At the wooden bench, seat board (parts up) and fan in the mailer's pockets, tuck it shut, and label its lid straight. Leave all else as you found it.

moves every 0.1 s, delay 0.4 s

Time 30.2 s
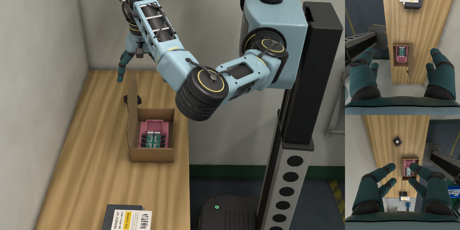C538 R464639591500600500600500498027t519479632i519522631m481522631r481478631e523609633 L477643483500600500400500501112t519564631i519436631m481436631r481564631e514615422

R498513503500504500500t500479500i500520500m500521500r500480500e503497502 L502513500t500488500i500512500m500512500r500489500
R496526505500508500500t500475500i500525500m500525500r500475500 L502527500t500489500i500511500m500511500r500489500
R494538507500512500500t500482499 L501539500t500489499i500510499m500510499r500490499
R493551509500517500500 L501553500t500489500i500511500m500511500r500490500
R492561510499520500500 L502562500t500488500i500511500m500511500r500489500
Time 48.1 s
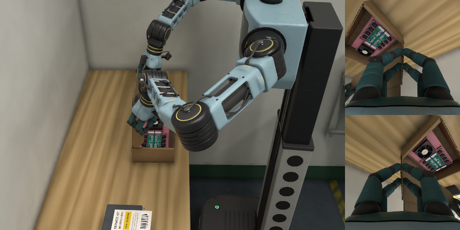C538 R472710571473595486559506420000t519491630i519505630m481506631r481492631e528639640 L471710504473595514438494422000t519507630i519494630m481493631r481507631e512641426

R513506490493528510500i500487493 L513506510506472510500
R515508491493526512500e500519492 L515508509507474513500
R517511492494523516500 L517511508507477516500
R520516493495518520500 L520516506506483521500e503526515
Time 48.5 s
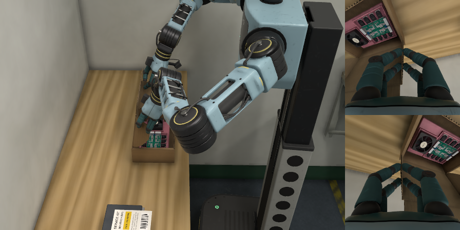C538 R476711568462592494529506405000t519491630i519505630m481506631r481492631e529643639 L474711507462592508467494406000t519507630i519494630m481493631r481507631e511646429

R522520495496511525500 L522520504504489525500
R523524497497506528500 L522524502503494528500
R522527499498503530500 L522527501502497529500
R520526499499501527500 L519526501501499527500
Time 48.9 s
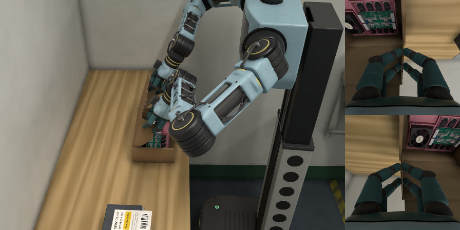C538 R479713565450587499504501400000t519491630i519505630m481506631r481492631e529649637 L478713510450586502493498400000t519507630i519494630m481493631r481506631e510653433

R516522499499500523500 L516522500500500523500
R512516499500499516500 L512516500500501517500
R508510500500499510500
hold
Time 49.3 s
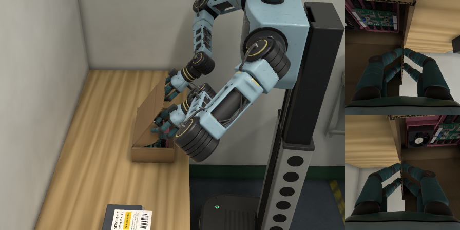C538 R486720564424565503493497400000t519491630i519505630m481506631r481492631e533659635 L485720510424565499503503400000t518507630i519494630m481492631r481506630e513663438

hold
hold
hold
Rt500507497i500490495m500487493r500512494
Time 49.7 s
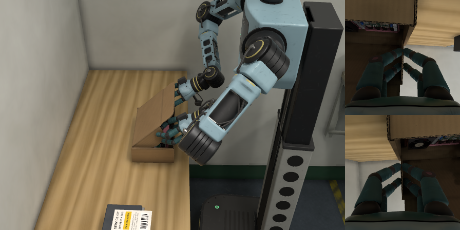C538 R489725564414550503494496400000t519491630i519505630m481506631r481492631e537666632 L488725510414551500502504400000t518507630i519494630m481493630r481507631e516670442

Rt500502499i500497498m500495498r500504498
Rt500499500i500501500m500501500r500499500
Rt500497500i500503500m500503500r500497500
Rt500495500i500505500m500505500r500495500 Lt500490496i500513493m500515492r500486493
Rt500487500i500515500m500517499r500487500
Rt500486500m500514500
Rt500492500m500510500r500492500
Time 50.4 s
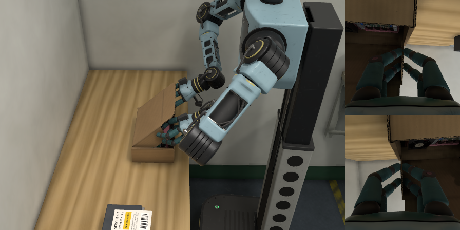C538 R490725564413550502495496400000t518490631i519506630m481507631r481491631e537667632 L489725510414550500502504400000t519507630i519494630m481493630r481507630e516670442

Rt500499500i500505500m500503500r500497500
Rt500503500
hold
R504498500
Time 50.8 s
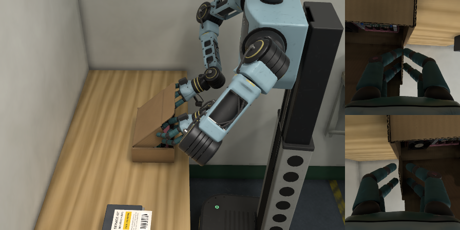C538 R490725564413550502495496400023t518478631i519517631m481519631r481481631e537667632 L489725510414550500502504400000t518507630i519493630m481493630r481507630e516670442

R508496499
R515492499
R521488498502499501500e501500501
R526484494506497503500e499503496
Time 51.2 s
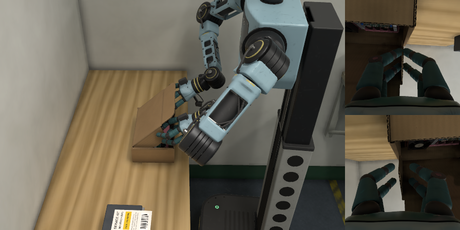C538 R490725564413550502495496400028t518477631i519522631m481522631r481478631e537667632 L489725510414550500502504400000t518507631i519493630m481493630r481507630e516670442

R529481489511494505500
R529480482518491508500e501515484
R528479478525488510500e506521481
R523480479529486509500e510522483
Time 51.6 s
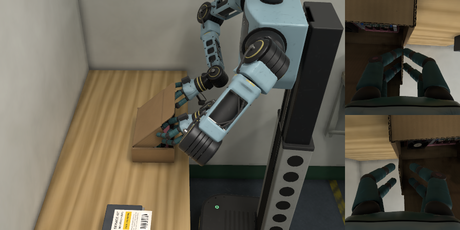C538 R494723564413550502495496400028t518478631i519522631m481522631r481478631e538667633 L489725510414550500502504400000t518507631i519493630m481493630r481507630e516670442

R518481482532485507500e512519488
R513483485533485504500e514516493
R509484488534485502500e518515496
R507485490534486501500e518513497
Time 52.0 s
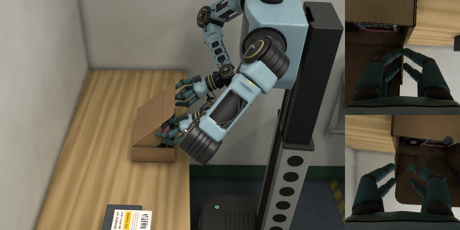C538 R502717559410543502504513401028t518478631i519522631m481522631r481478631e538670629 L489725510414550500502504400000t518507630i519493630m481493630r481507630e516670442

R505485491534486501500e516512496
R504485490534486501500e511510495
R501484490534486501500e509509493
R497483489535486501500e502506491
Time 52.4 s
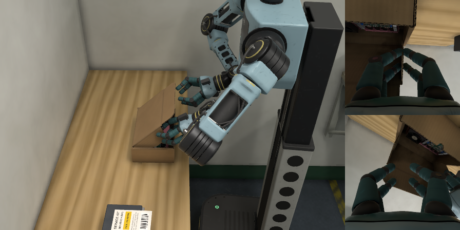C538 R507712554408538502517544412028t518478631i519522631m481522631r481478631e543676626 L489725510414550500502504400000t518507631i519493630m481493630r481507630e516670442

R494483488535486500500e501506490
R491483488534486500500e498505489
R490484488531487500500e500506490
R492486490525489501500e498504491
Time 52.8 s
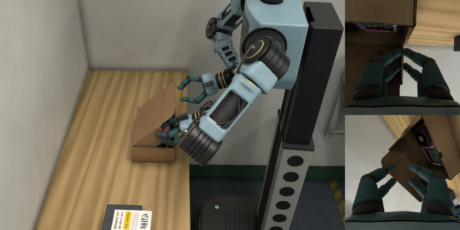C538 R508706550407538502530576443028t518478631i519522631m481522631r481478631e547680624 L489725510414550500502504400000t518507631i519493630m481493630r481507630e516670442

R494489493518492501500
R497493496511496501500
hold
R500499500502499500500
